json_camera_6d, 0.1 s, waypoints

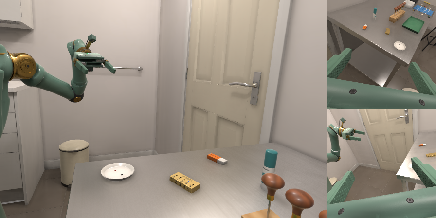R -440 -114 285, 58 4 81, 80 19 -57, 110. L -253 -153 785, 65 56 -52, -69 14 -71, 110. Camera 269, 4 -98 -19
{"right": {"position": [-0.440, -0.114, 0.285], "rotation": [0.183, -0.980, -0.076, 0.795, 0.193, -0.575], "gripper": 0.110}, "left": {"position": [-0.253, -0.153, 0.785], "rotation": [0.325, -0.815, -0.481, -0.690, 0.144, -0.709], "gripper": 0.110}}

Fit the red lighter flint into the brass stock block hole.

{"right": {"position": [-0.440, -0.114, 0.285], "rotation": [0.183, -0.980, -0.076, 0.795, 0.193, -0.575], "gripper": 0.110}, "left": {"position": [-0.253, -0.153, 0.785], "rotation": [0.325, -0.815, -0.481, -0.690, 0.144, -0.709], "gripper": 0.110}}
